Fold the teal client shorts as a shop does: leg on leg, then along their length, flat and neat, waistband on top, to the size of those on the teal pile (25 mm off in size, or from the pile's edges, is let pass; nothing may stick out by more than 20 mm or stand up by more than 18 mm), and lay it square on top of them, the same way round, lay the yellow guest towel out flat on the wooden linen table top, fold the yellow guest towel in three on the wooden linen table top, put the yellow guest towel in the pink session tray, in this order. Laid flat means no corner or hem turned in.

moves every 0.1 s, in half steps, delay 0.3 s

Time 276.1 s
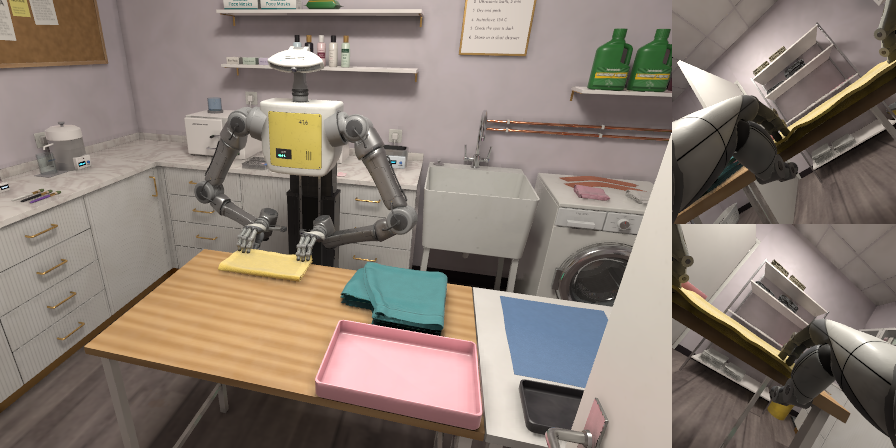C523 R421680605481565426484424437043t514521634i525581635m507581636r489581631e360650699 L474680592481565426516576562044t514479634i525419636m506419636r489418632e567648618

R500496500m500495500r500495500 L500496498m500501500r500506500
R500494498t501504500i500495500m500495500r500495500 L500496498t501496500i500507500r500506500
R498494498i500495500m500495500r500495500 L500496498t501496500i500507499r500506500
R498494498t500503501i500495500m500495500r500495500 L500496498i500507499r500506499
Rt500503501i500494500m500495500r500495500 L500496498t501497500i500508499r500506499
R500496498t501504500i500494500m500494500r500494500 L500494498t501497500r500506499
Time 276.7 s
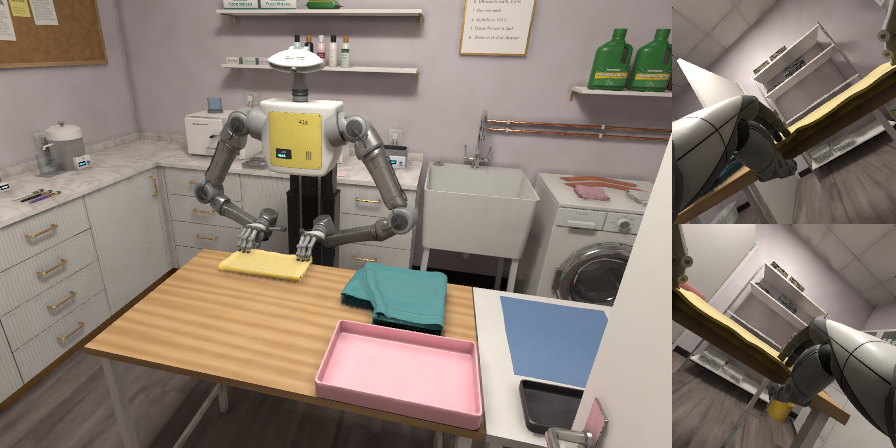C523 R421679605481564426484423438034t514525634i525576635m507576635r489575631e359650699 L474679591481565426516576563036t515474634i525424636m506420635r489424632e568647618

R500494498t501506500i500494500m500494500r500494500 L500494500t501497500i499506500r500505500
R500494498t501506500i500493500m500494500r500494500 L498494500t501497500i499506500r500505500
R500494500502500500500i500493499m500493499r500494500 L498494498t501496500i499507500r500505500
R500494500502500498500t501506500i499492499m500493499r500494499 L500494498502500498500i500508499r500506500
R500494498504500499500t501507499i499491499m500493499r500493499 L500494498t501496500i500508499r500506500
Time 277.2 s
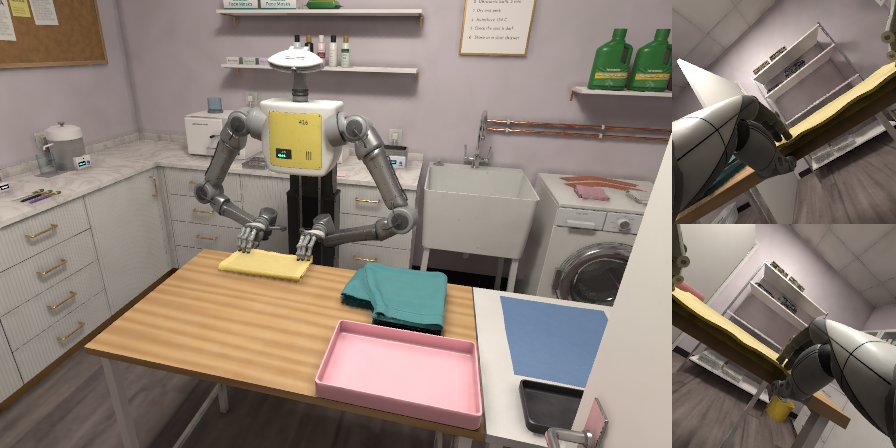C523 R421678604481564426484423438024t515530634i525570636m507570636r489568632e359650699 L474678590481565426516576563029t515470634i525430636m506420636r489430631e568647617

R498492498t501508499m499493499r500494499 L500494500504500499500t501496500i500508499r500506499
R498492498502500498500t501503499i500492499m499493499r500495500 L500494500i499508499r500507499
R498496500502500498500i500491499m500493499r500495500 L500494500504500499500t501496500i499508499r500507499
R500498500504500499500i500491499m500493499r500495500 Lt501496500i499509499
R500498500i499494499m500492499r500494500 L500498500502500498500t501495500i500506499r500506499
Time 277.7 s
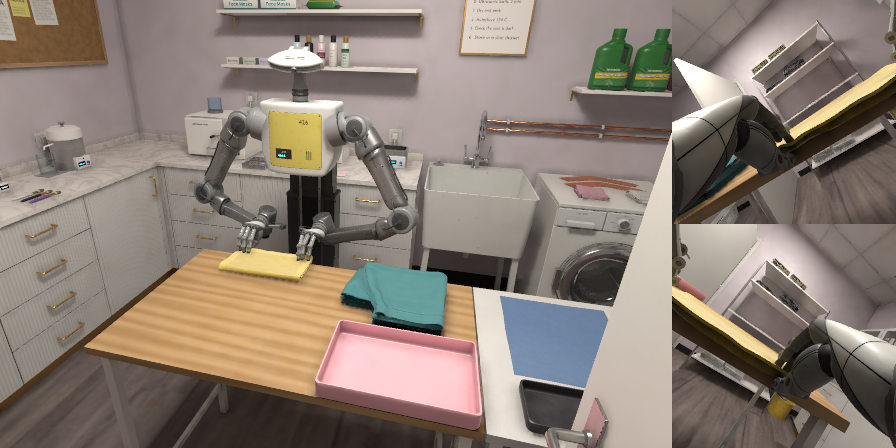C523 R421676603481566428484425436014t516533635i525563637m507564636r489559631e359650699 L473676590481567428516574565020t516465634i526437636m506420636r489437632e569647617

Ri499497498m500492498 L500498500t501494500i499503499r500506499
Rm500494498 Lt501495499i499502498r500506499
Rt502520495i497486496m499493496 Lt502482494i497514495m500505499r500497499
Rt504535487i495478492m499489494 Lt504468486i495522490m500510497r500497499
Rt506544479i493472487m499485491 Lt506458478i493528486m500513496
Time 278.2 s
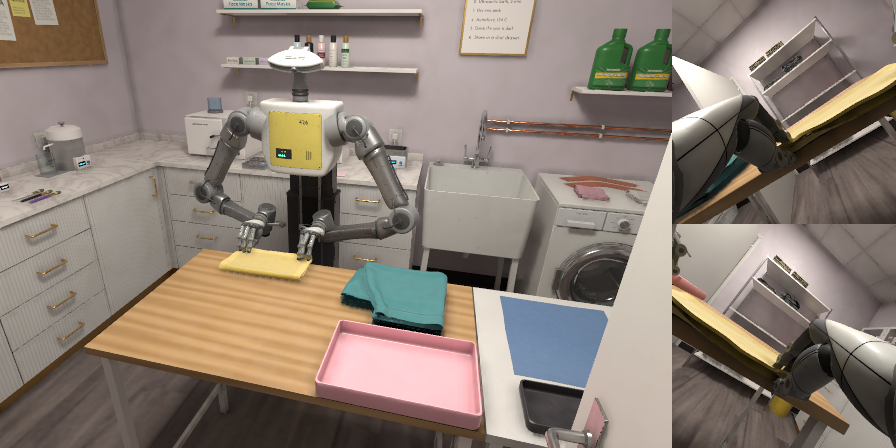C523 R421675603482568429483427434012t515530635i526559637m507559637r488554632e359650699 L473675589482568429517573566017t516465635i525442637m506420636r489443632e569646617

Rt506543479i493472487m499485492 Lt505460479
Rt506542479 Lt505462480
R498504502502500500500t505541480 Lt505462480r500503500
Rt506541479i492473486m496486493 Lt505462480m500501500
Rt506542479 Lt505462480m500502500r500504499
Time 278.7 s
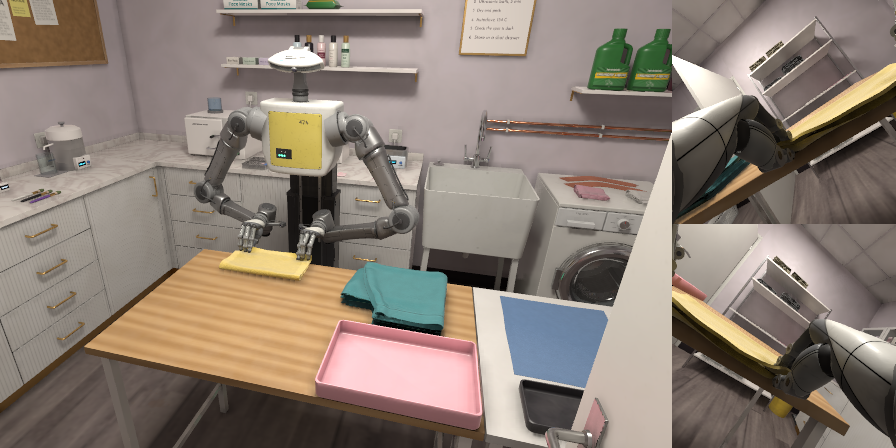C523 R421675603482568429483426434003t516537634i526556636m510555635r489552632e359650699 L473675589482568429517573566004t517459634i527442637m506434632r489439632e569646617

Rt506542479 Lt505462480
Rt506542479 Lt505462480
Rt506541479 Lt505461480r500504499
R500504502t506541479 Lt505461480
R500498502t506541479 L502494500t505462479
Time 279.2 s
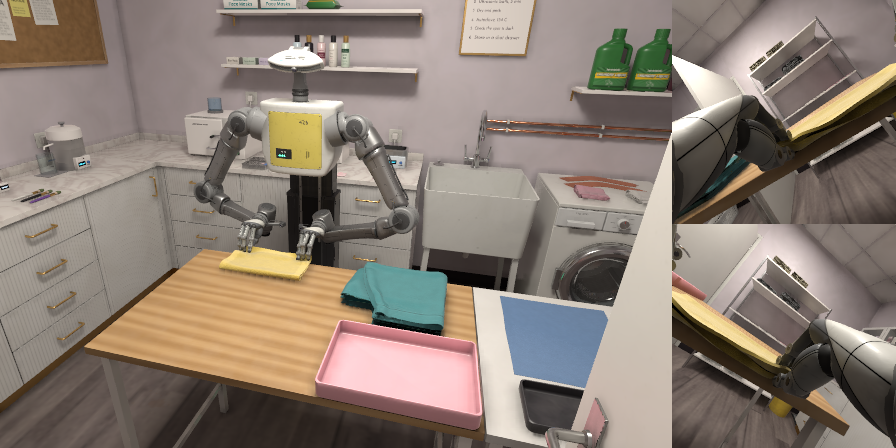C523 R421675603482568429483427434002t516537634i526556636m505555635r489552632e359650699 L473675589482568429517573566003t517458634i527442637m506435632r488440632e569646617

R500492502502500500500t506541479 L502488500502500500500t505462479m500502500r501508496
R500484502t505541479 L502480500t505462479
R500476502504500501500t505541480i491474487 L502472502502500498500t505462479e500496490
R500468502t505541480 L502466502t505462479r500503499
R498462500504502499500t505541480m501486493e497498495 L500460500502500498500t505462479
R497454493507502497500t505541479 L499452494504500499500t505462479
